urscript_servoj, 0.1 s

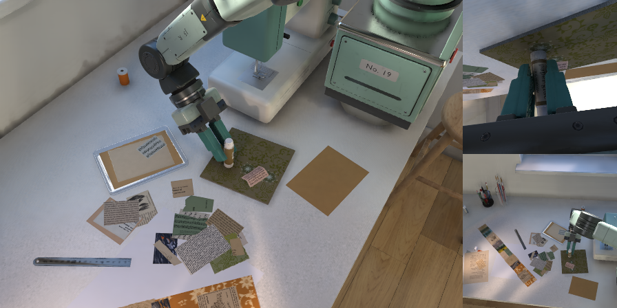R joints -74 77 -39 89 -104 -85 6, 189 377 39, -69 11 -71, -15 -99 0, 18. Camera -119 833 711, 34 -53 -78, -83 -55 2
servoj([-1.2985, 1.3462, -0.6818, 1.5507, -1.8177, -1.4892, 0.1102])
rq_move(205)

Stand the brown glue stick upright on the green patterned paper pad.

rq_move(105)
